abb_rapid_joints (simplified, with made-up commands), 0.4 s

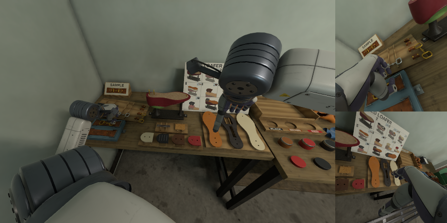R joints 110 7 -83 107 -104 100 -82, 443 83 263, 0 0 -100, 100 0 0, 96, tips 15 -12 123, 21 106 124, 4 106 125, -13 107 122, -28 104 102. L joints -25 29 58 128 40 -83 12, 319 570 51, 14 5 -99, -81 -57 -14, 4, tips 17 -34 106, 18 -61 108, 7 -44 74, -10 -40 66, -21 -39 60. Torso joints 593. Base. Head 38 42. Camera 116 51 532, 59 46 -66, 61 -79 0
T_ROB_R: MoveAbsJ [110.2,7.1,-82.7,107.4,-104.5,99.7,-82.1], v10, fine, tool0;
T_ROB_R: g_MoveTo 96.0;
T_ROB_R: Set_thumb [14.9,-12.0,123.1];
T_ROB_R: Set_index [21.1,105.6,124.2];
T_ROB_R: Set_middle [3.9,106.3,125.3];
T_ROB_R: Set_ring [-12.6,106.7,121.6];
T_ROB_R: Set_little [-28.2,104.3,102.2];
T_ROB_L: MoveAbsJ [-24.8,29.0,57.7,127.7,39.7,-82.5,12.2], v10, fine, tool0;
T_ROB_L: g_MoveTo 3.7;
T_ROB_L: Set_thumb [17.3,-33.7,106.5];
T_ROB_L: Set_index [18.0,-60.9,107.8];
T_ROB_L: Set_middle [6.6,-43.8,74.0];
T_ROB_L: Set_ring [-10.0,-40.4,65.8];
T_ROB_L: Set_little [-21.2,-38.8,59.7];
Set_torso [593.1];
Set_base [0.0,0.0,0.0];
Set_head [37.9,41.5];

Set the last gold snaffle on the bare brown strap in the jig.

T_ROB_L: MoveAbsJ [-15.9,29.3,40.5,133.3,13.8,-93.8,34.6], v200, fine, tool0;
T_ROB_L: g_MoveTo 3.6;
T_ROB_L: Set_thumb [17.2,-33.8,106.5];
T_ROB_L: Set_index [17.7,-61.4,107.6];
T_ROB_L: Set_middle [6.6,-43.9,74.1];
T_ROB_L: Set_ring [-10.1,-40.5,64.9];
T_ROB_L: Set_little [-20.9,-38.7,59.7];
Set_base [0.1,0.0,0.0];
